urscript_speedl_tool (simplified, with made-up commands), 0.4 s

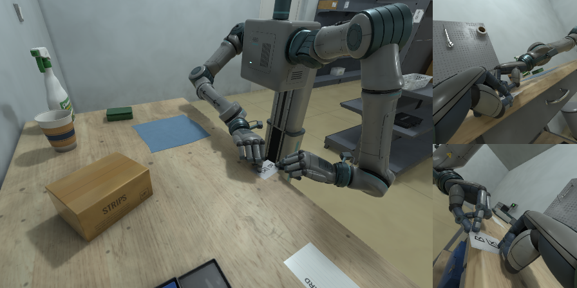R 129 375 476, 17 77 -62, 18 -64 -75, 0, tips 22 45 80, 19 42 116, 6 36 87, -9 31 78, -19 32 71. L 199 383 497, -71 60 36, 66 75 6, 0, tips 22 -47 119, 21 -59 122, 6 -36 86, -9 -31 78, -20 -32 71. Camera 383, 2 52 85, 100 -3 0

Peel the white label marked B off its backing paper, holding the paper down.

right: speedl(in_tool([0.000, 0.000, 0.000, 0.00, 0.00, 0.00]), a=5)
right: rq_move(255)
right: set_thumb([0.000, 0.000, 0.000])
right: set_index([0.000, 0.000, 0.000])
right: set_middle([0.000, 0.000, 0.000])
right: set_ring([0.000, 0.000, 0.000])
right: set_little([0.000, 0.000, 0.000])
left: speedl(in_tool([0.000, 0.000, 0.000, 0.00, 0.00, 0.00]), a=5)
left: rq_move(255)
left: set_thumb([-0.001, -0.008, -0.006])
left: set_index([0.000, 0.000, 0.000])
left: set_middle([0.000, 0.000, 0.000])
left: set_ring([0.000, 0.000, 0.000])
left: set_little([0.000, 0.000, 0.000])
